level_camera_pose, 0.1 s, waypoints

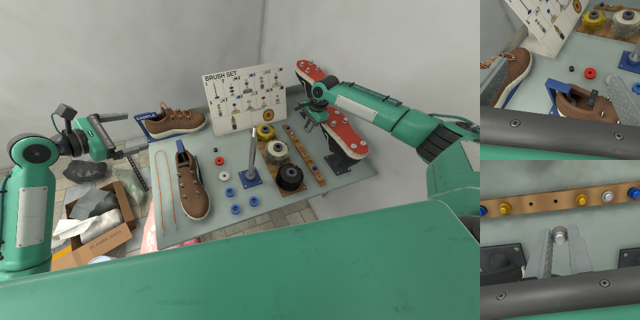R 303 617 580, 0 100 2, -38 -2 92, 17. L -316 412 375, 60 44 67, 61 29 -74, 110. Base. Camera 765, 0 83 55, 100 0 0
R576654395500600502462498592017 L421603344560544567561529426110 B500500500

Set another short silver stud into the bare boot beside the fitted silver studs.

R576639397500600501412499547000 B500501500
